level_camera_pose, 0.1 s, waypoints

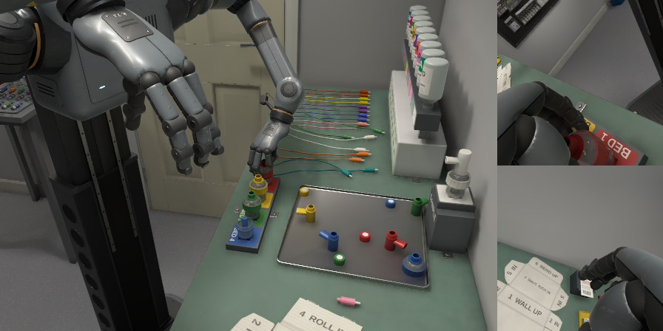R -98 222 424, 0 100 0, 79 0 -61, 96, tips 17 -13 122, 29 106 123, 6 107 125, -18 107 121. L 18 659 1030, 0 100 -1, 62 0 78, 40, tips 17 -18 123, 26 -74 125, 6 -74 124, -13 -41 58. Base. Camera 729, -2 53 85, 100 4 0
R476556356500600500579500439096t500500500i500500500m500500500r500500500 L505665507500600499562500578040t500500500i500500500m500500500r500500500 B500500500

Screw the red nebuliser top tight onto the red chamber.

L505665507500600499597500525026t502477495i499511498m500510497
